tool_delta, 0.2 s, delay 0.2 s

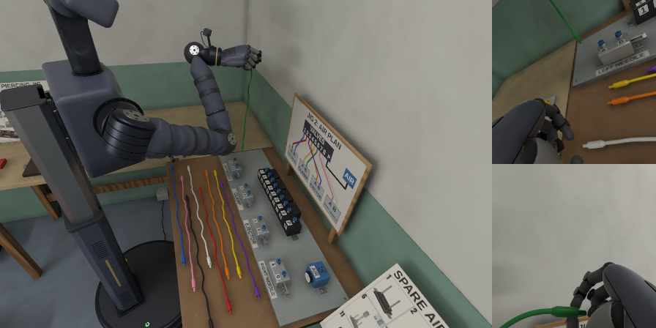R 52 315 954, 72 60 35, 69 -61 -38, 1, tips 18 34 107, 20 55 108, 6 45 62, -10 44 55, -22 42 50. L -274 767 962, 7 100 3, -75 7 -65, 11, tips 18 -29 107, 17 -65 108, 7 -44 74, -10 -40 66, -21 -39 60. Base. Camera 843, 3 63 78, 100 -4 0

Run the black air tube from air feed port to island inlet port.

R500500500500500500499t501509495i501490494r500499501l501500500 L500500500500500500500t500500499i500500500m500500499r500500500l500500500 B500500500
